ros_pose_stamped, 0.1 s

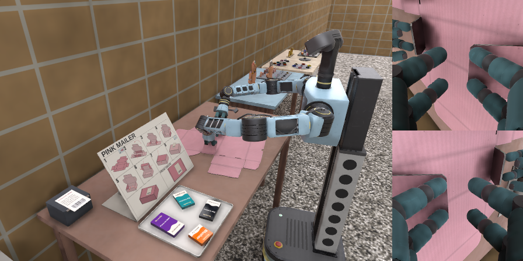R 551 -76 73, 1 72 -70, 0 70 72, 19, tips 19 -18 131, 19 18 131, -19 18 131, -19 -18 131. L 551 63 74, 0 -72 -70, 0 70 -72, 20, tips 18 18 132, 19 -18 131, -19 -18 131, -19 18 131. Base. Camera 220 1323 789, 28 -84 -46, -95 -31 -2
right_pose: {position: {x: 0.5506, y: -0.0758, z: 0.0729}, orientation: {x: 0.003, y: 0.921, z: 0.389, w: 0.003}}
right_gripper: {position: 0.0192}
right_thumb: {thumb_x: 0.0186, thumb_y: -0.0178, thumb_z: 0.1313}
right_index: {index_x: 0.0186, index_y: 0.0177, index_z: 0.1310}
right_middle: {middle_x: -0.0186, middle_y: 0.0177, middle_z: 0.1310}
right_ring: {ring_x: -0.0186, ring_y: -0.0181, ring_z: 0.1309}
left_pose: {position: {x: 0.5507, y: 0.0630, z: 0.0738}, orientation: {x: -0.001, y: -0.921, z: 0.390, w: 0.002}}
left_gripper: {position: 0.0201}
left_thumb: {thumb_x: 0.0185, thumb_y: 0.0184, thumb_z: 0.1315}
left_index: {index_x: 0.0186, index_y: -0.0180, index_z: 0.1311}
left_middle: {middle_x: -0.0186, middle_y: -0.0180, middle_z: 0.1311}
left_ring: {ring_x: -0.0186, ring_y: 0.0179, ring_z: 0.1313}
base: {forward: 0.0000, left: 0.0000, turn_left: 0.000}

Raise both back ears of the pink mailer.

right_pose: {position: {x: 0.5060, y: -0.1214, z: 0.1113}, orientation: {x: 0.002, y: 0.921, z: 0.390, w: 0.001}}
right_gripper: {position: 0.0199}
right_thumb: {thumb_x: 0.0186, thumb_y: -0.0181, thumb_z: 0.1314}
right_index: {index_x: 0.0186, index_y: 0.0180, index_z: 0.1311}
right_middle: {middle_x: -0.0186, middle_y: 0.0180, middle_z: 0.1311}
right_ring: {ring_x: -0.0186, ring_y: -0.0187, ring_z: 0.1312}
left_pose: {position: {x: 0.5071, y: 0.1087, z: 0.1132}, orientation: {x: -0.002, y: -0.921, z: 0.390, w: 0.003}}
left_gripper: {position: 0.0214}
left_thumb: {thumb_x: 0.0184, thumb_y: 0.0184, thumb_z: 0.1305}
left_index: {index_x: 0.0186, index_y: -0.0183, index_z: 0.1314}
left_middle: {middle_x: -0.0186, middle_y: -0.0183, middle_z: 0.1314}
left_ring: {ring_x: -0.0186, ring_y: 0.0183, ring_z: 0.1315}
base: {forward: -0.0001, left: 0.0000, turn_left: 0.000}
